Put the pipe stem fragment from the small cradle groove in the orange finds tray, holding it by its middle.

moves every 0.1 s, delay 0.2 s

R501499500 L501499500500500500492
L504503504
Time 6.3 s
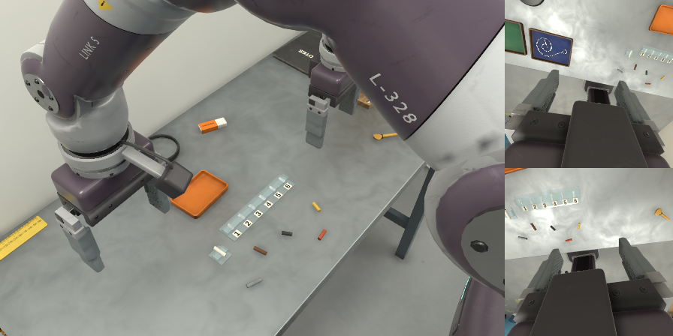C548 R533639397499600501561500579094e569525375 L464620330499600500561501579094e509518301

L509510511500500500482
L516519519
L521527527500500500484
L524531531
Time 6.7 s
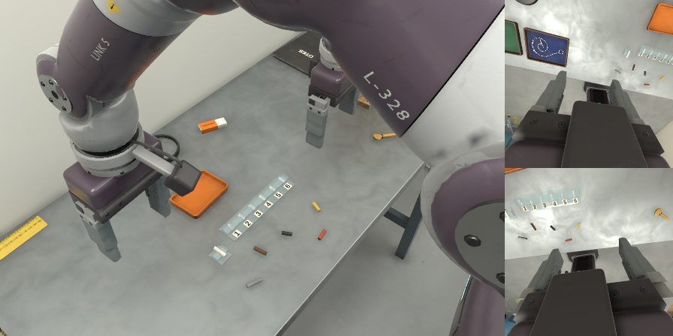C548 R533639397499600501561500579094e569525375 L466623334500600499561501579071e509520303

L524534530501500500485
L523535529
L522536528501500500486
L521539526
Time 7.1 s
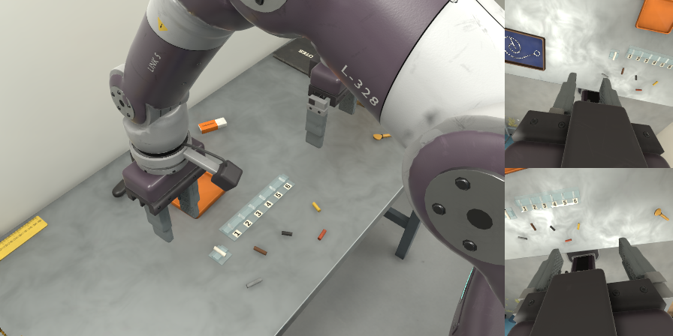C548 R533639398499600500561500579094e569525375 L476638347500600499561501579040e510528314

L519541524
L515540519
L511536513
L507529508
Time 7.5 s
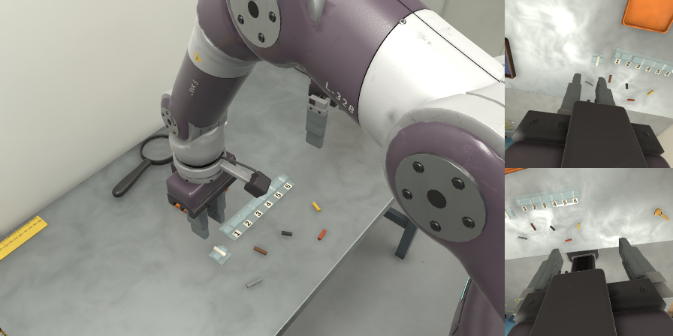C548 R534639398499600501561500579094e569525375 L484656359500600499561501579026e511541325

L504522504
L501513501
hold
L501500498
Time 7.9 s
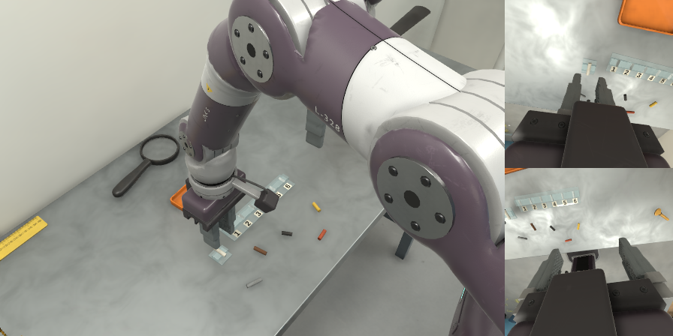C548 R534639398499600500561500579094e569525375 L487668362500600500561500579026e511553331

hold
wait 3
L501498499
hold
hold
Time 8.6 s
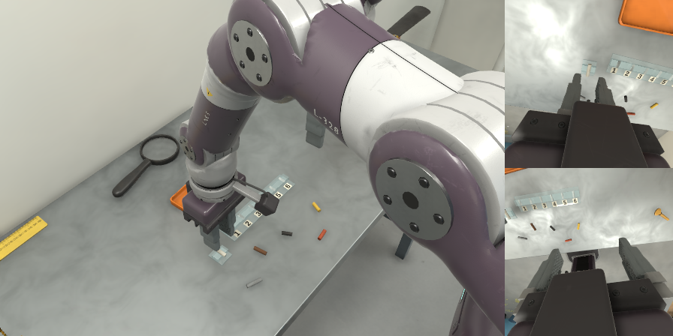C548 R534639398499600500561500579094e569525375 L487669362500600500561500579026e510553331

L500501499500501500497
L500510499
L499519499500500500497
L499520500
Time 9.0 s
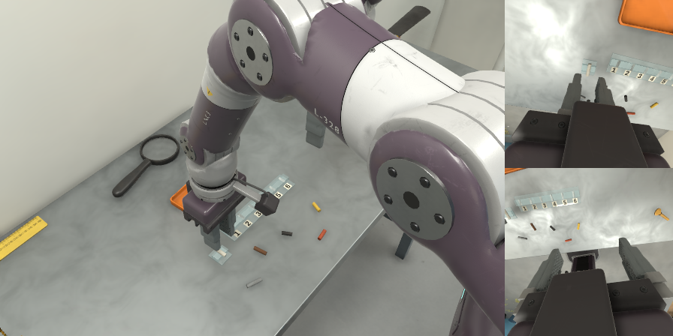C548 R534639398499600500561500579094e569525375 L487669362500600500562500579023e510553331

L500516500500500500497
L501511499
L501507499
hold
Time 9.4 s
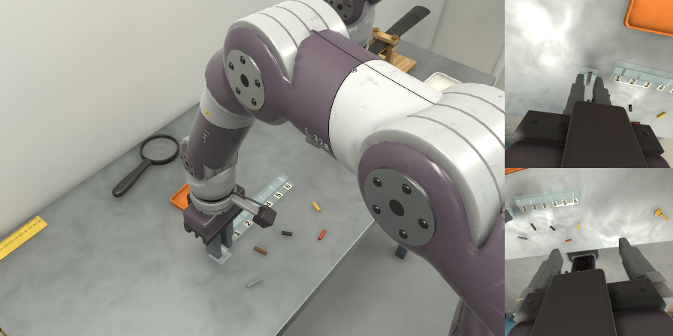C548 R533639398499600500561500579094e569525375 L486677362500600500562500579017e509561332

L501500499
L501500499500500500497
hold
L500499499500500500497
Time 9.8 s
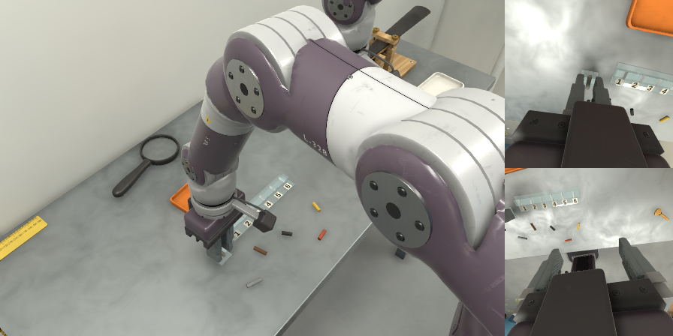C548 R534639398499600500561500579094e569525375 L486679362500600500562500579017e509563332

hold
L501499499501500500497
L501499499
L500499499500500500497
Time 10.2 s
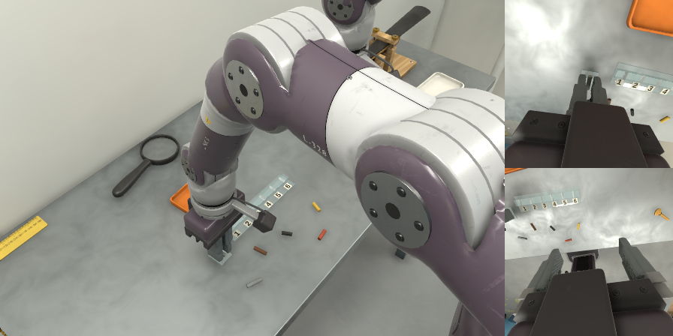C548 R534639398499600500561500579094e569525375 L486679362500600500562500579011e509563332

hold
hold
L501499499
hold
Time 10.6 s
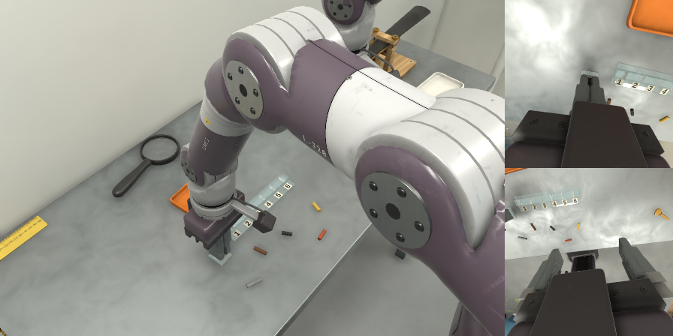C548 R534639398499600500561500579094e569525375 L486679362500600500562500579005e509563332

L501499499500500500507
hold
hold
hold
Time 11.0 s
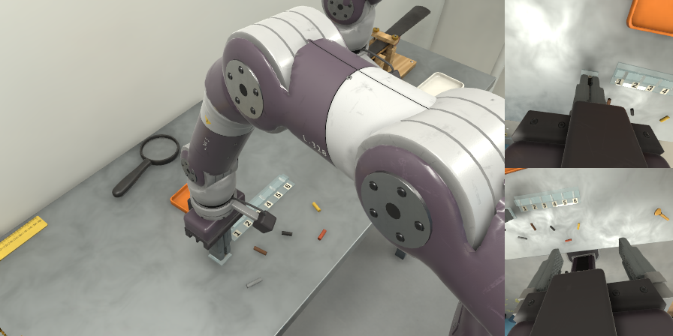C548 R534639398499600500561500579094e569525375 L486679362500600500562500579005e509563332

hold
L501493499
L500487500500500501500
L498481506501500502500
L495478514502500502500
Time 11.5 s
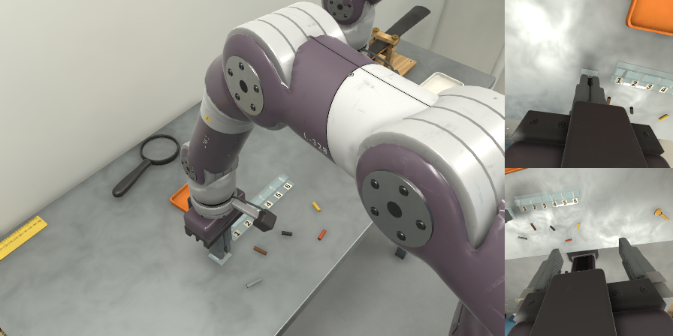C548 R534639398499600500561500579094e569525375 L486676362500600500562500579006e509560332

L490480527503500503500
L486486539503500504500
L484494544503500504500
L484501544504500504500
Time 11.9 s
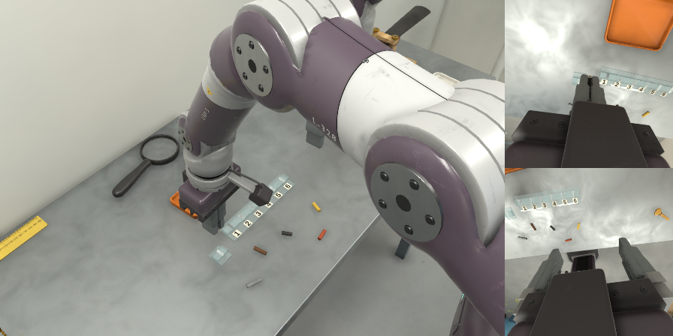C548 R534639397499600500561500579094e569525375 L483669371496600503562500579006e511557333

L486507538504500504500
L489511530504500504500
R501499498 L493513519504500504500
L496513509
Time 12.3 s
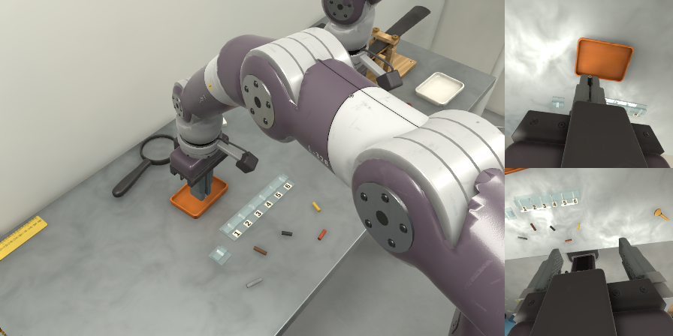C548 R534639398499600500561500579094e569525375 L476670389491599507562500579006e512571337

L499508503
hold
hold
hold
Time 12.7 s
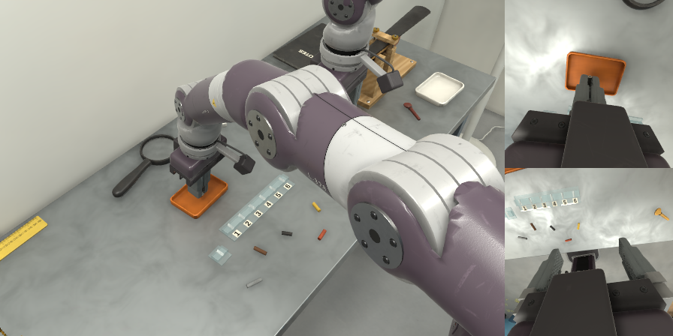C548 R534639398499600500561500579094e569525375 L475675393488599509562500579006e513582338

L501507499
L500514499
L500513498
L501507498
L501503499
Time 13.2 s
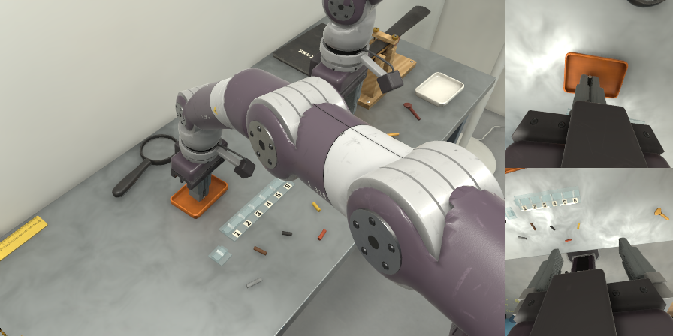C548 R534639398499600500561500579094e569525375 L474679393488599509562500579006e514588337

L501500499
hold
hold
L501500499500500500514
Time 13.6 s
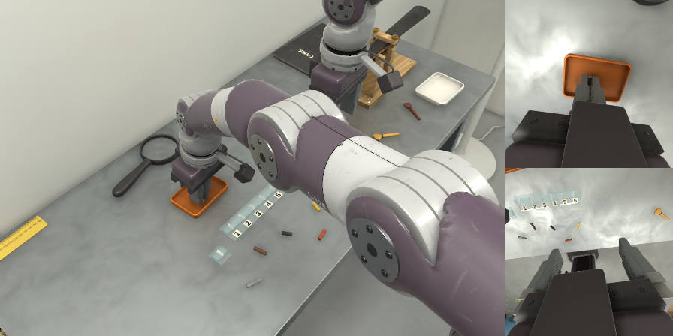C548 R534639397499600500561500579094e569525375 L474680393488599510562500579006e514589337

hold
hold
hold
L501493498
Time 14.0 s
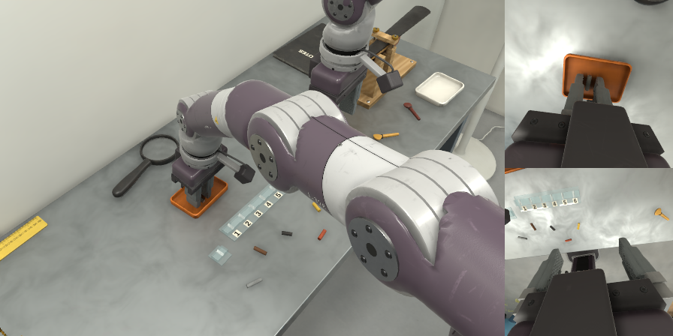C548 R534639398499600500561500579094e569525375 L474681393488599509562500579020e514589337

L502484497
L504471496500500500540
L508459493500500500500
L511453491500500500540
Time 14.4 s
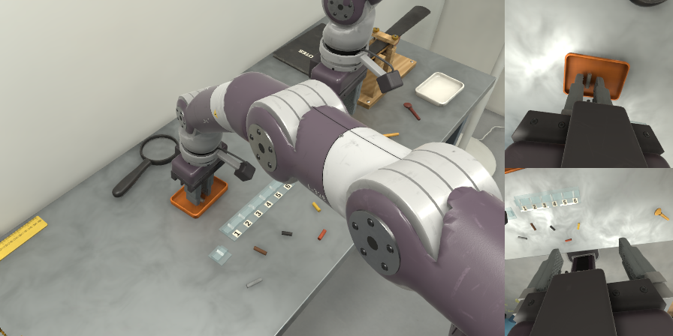C548 R534639398499600500561500579094e569525375 L475676393488599510562500579020e513579338

L512456489499500500538
L509468491
L504485495
hold
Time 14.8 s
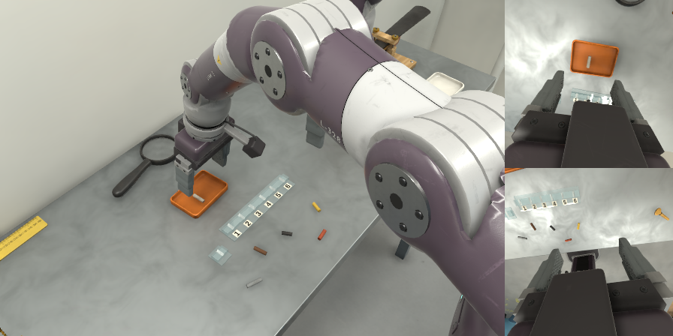C548 R534639398499600500561500579094e569525375 L479659390487599510562500579093e515560337

hold
hold
hold
hold
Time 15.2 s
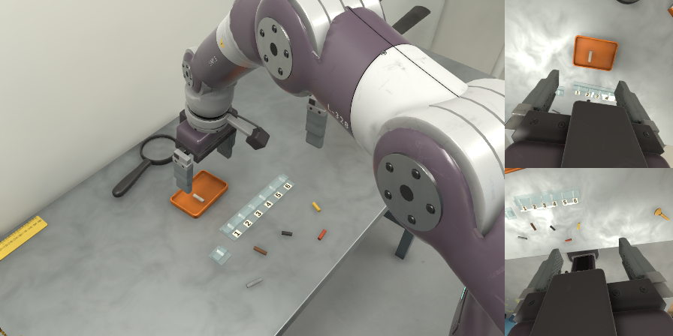C548 R533639398499600500561500579094e569525375 L480656389488599509562500579094e516557337

hold
hold
hold
L501499499
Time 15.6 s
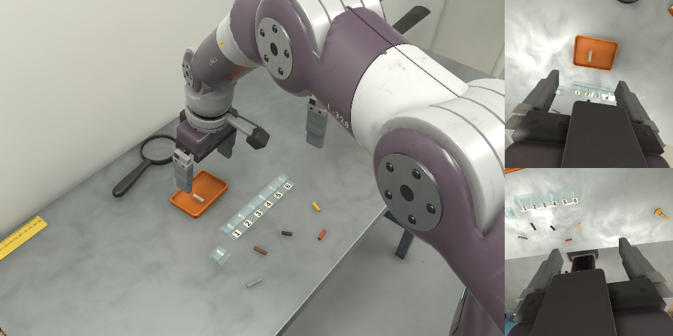C548 R534639397499600500561500579094e569525375 L480656389488599509562500579094e516557337

hold
hold
hold
hold
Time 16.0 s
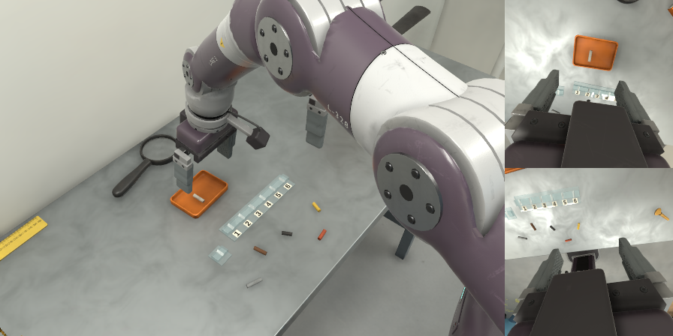C548 R534639398499600500561500579094e569525375 L480656389488599509562500579094e516557337

hold
hold
hold
hold
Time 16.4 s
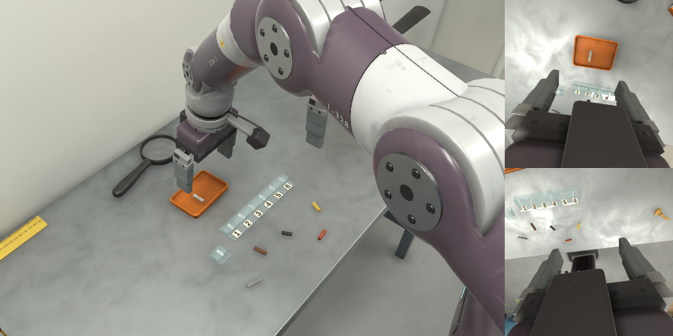C548 R534639398499600500561500579094e569525375 L480656389488599509562500579094e516557337

done
